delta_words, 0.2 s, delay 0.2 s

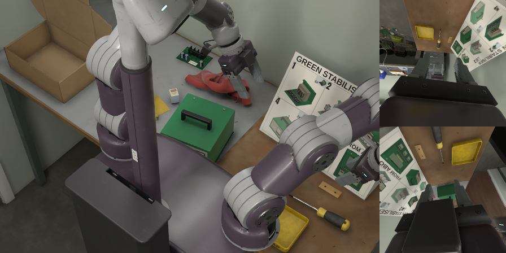R 425 1252 911, -39 87 31, -61 1 -79, 54. L 165 1102 1097, 42 88 -23, 63 -10 77, 60. Base. Camera 2313, 0 76 65, 100 0 0

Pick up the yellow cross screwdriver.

R left 1 down 51 away 1 L right 0 B500500500
